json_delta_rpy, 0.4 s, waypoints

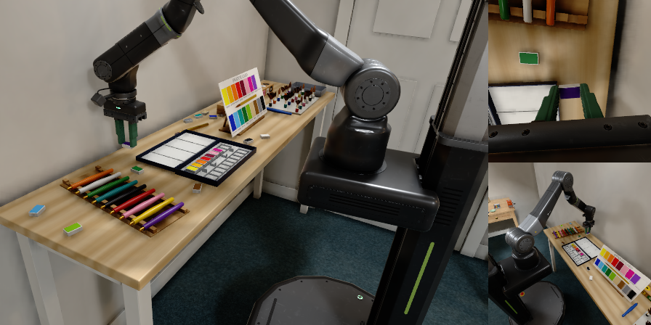R 683 45 63, 0 0 -100, 100 -9 0, 31. Base. Camera 98 857 497, 24 -86 -45, -95 -31 7

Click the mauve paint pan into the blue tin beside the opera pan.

{"arm": {"position": {"x": -118.7, "y": -93.7, "z": 11.5}, "rotation": {"roll": -0.3, "pitch": 0.1, "yaw": -1.3}, "grip": 0.01}}
